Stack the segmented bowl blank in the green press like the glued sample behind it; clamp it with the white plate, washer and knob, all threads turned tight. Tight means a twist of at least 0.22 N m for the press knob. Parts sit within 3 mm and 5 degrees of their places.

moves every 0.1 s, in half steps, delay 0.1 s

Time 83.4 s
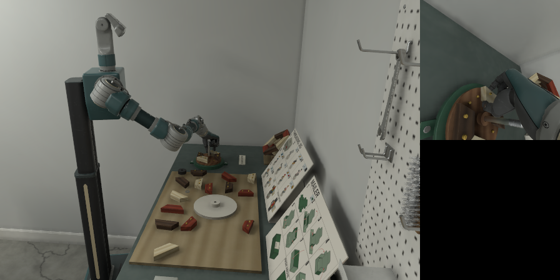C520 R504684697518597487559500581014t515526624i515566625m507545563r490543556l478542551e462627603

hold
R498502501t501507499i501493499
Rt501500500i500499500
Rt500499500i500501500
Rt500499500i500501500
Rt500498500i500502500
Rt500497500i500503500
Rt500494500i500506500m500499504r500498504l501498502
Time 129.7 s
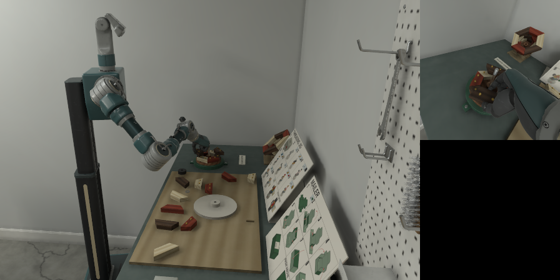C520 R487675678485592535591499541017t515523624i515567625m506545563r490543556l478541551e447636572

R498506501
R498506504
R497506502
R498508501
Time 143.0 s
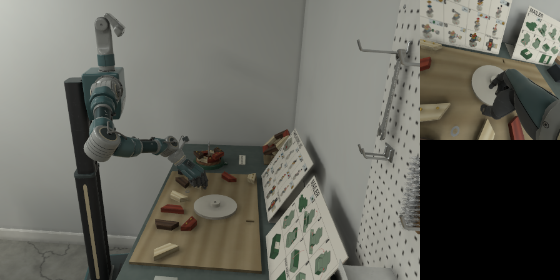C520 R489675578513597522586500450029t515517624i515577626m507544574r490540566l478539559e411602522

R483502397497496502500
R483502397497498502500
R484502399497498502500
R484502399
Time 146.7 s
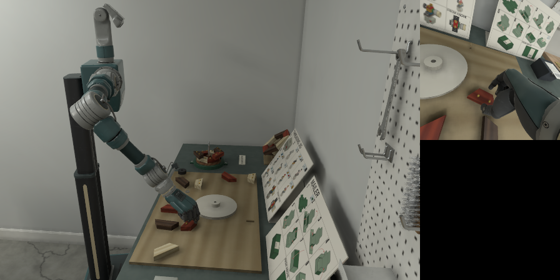C520 R482684529510598518589500454024t515520624i515573626m507544574r490540566l478539559e406572517

R498522501t500504500i500494500
R497514502t500504500i500494500
R497506502t500499500i500498500
Rt500506499i501493498m500500499
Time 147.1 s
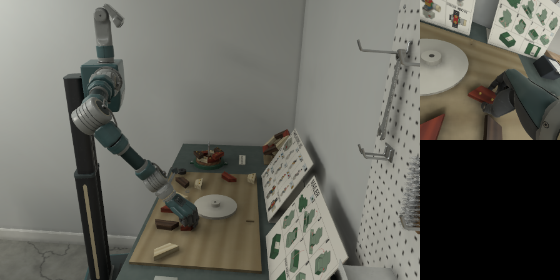C520 R482688529510598518589500454019t515523625i515569626m507544574r490540566l478539559e406577518

Rt501512497i502487496m500500497r500500497l501500498
Rt501517496i502484495
Ri502486496m500500497r500500497l501500497
R499496503t501517496i502485496m500500497r500500497
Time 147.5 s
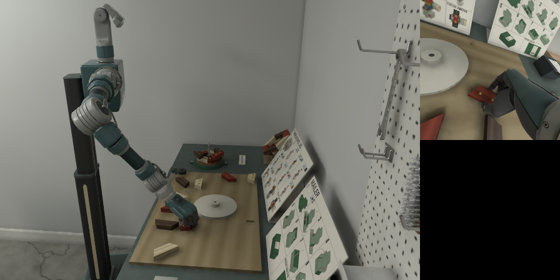C520 R482688529510598518589500454017t515523624i515567625m507544571r490540563l479539558e406577518

R499482503m500500497l501500498
R500466507m500500497r500500497l500500498
R501450521
R500444542500502500500m500500497r500501497l500500498
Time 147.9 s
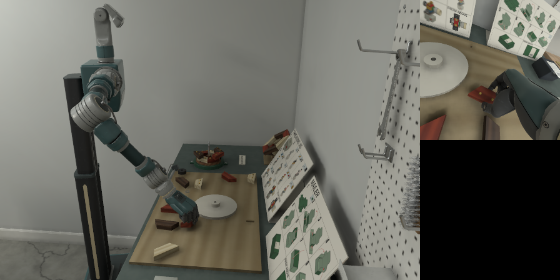C520 R482684530510598518589500453017t515523624i515567625m507544568r490540560l479540555e406574517

R501454570
R502470595500502500500m500500497r500501498l500501498
R504482606
R505488607500502500500m500501498r499501498l500501498
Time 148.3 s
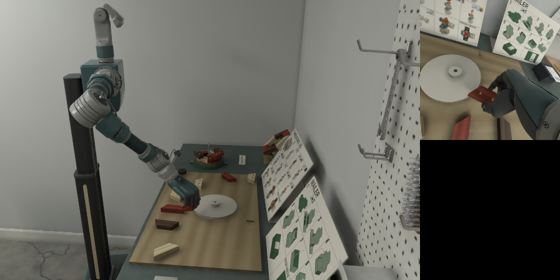C520 R483675546510598518588500452017t515523624i515567625m507544564r490541558l479540553e406570517

R505490607
R503488607502502499500
R503488607502504499500
R504490608
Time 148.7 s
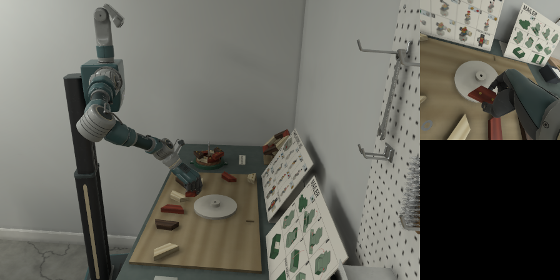C520 R485673569511598518587500451018t515523624i515567625m507545563r490542556l478541551e409583519

R504490608500502500500
R503488607500502500500
R503490607500502500500e539584551
R503490607500504500500e543582562
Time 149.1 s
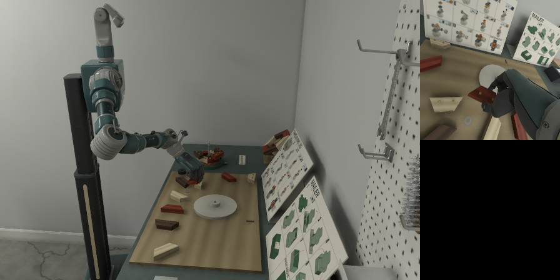C520 R486671592511598518586500449018t515523624i515567625m507545563r490542556l478541551e415603527

R503490607e544578571
R503490607500502500500e544572579
R503490607499502498500e544566586
R503490607499502498500e544558590
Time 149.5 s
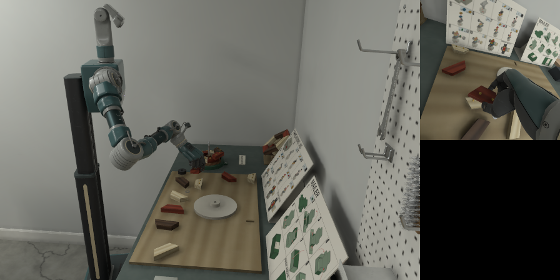C520 R487669615511598518585500447018t515523624i515567625m507545563r490542556l478541551e425621543

R503490607500504500500e543548596
R503490607e540540598
R503488607500502500500e538532599
R502488605500502500500e534524601
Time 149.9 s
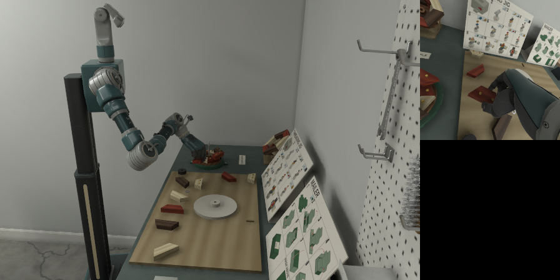C520 R489667638511598517584500446018t515523624i515567625m507545563r490542556l478541551e434632564

R500490606502502499500e531518603
R500492606502502499500e527510604
R498492607500502500500e522504604
R495494606500502500500e516500605
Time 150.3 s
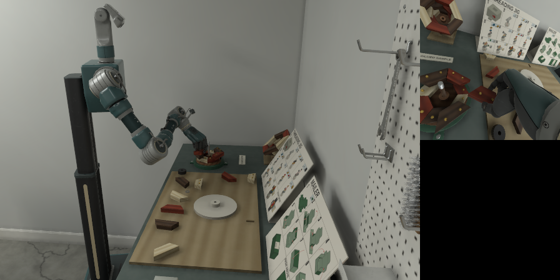C520 R490665661512598517583500444018t515523624i515567625m507545563r490542556l478541551e442636587

R488500606500502500500e507498602
R483506602500502500500e499496597
R479512591e500490583
R480520574502502499500e510482562
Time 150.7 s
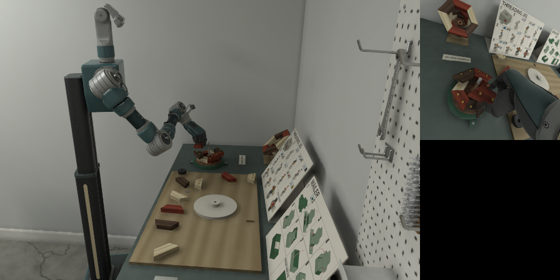C520 R488666684512598516582500443018t515523624i515567625m507545563r490542556l478541551e444636609

R489524547e518478536
R498524523e518482517
R500514507e510490505
Re504496502
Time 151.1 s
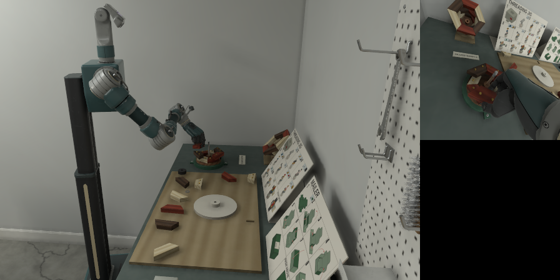C520 R486671693513598516581499442018t515523624i515567625m507545563r490542556l478541551e446632618

hold
hold
R498500501
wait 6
R501504497e506496499
R502510496e510492496
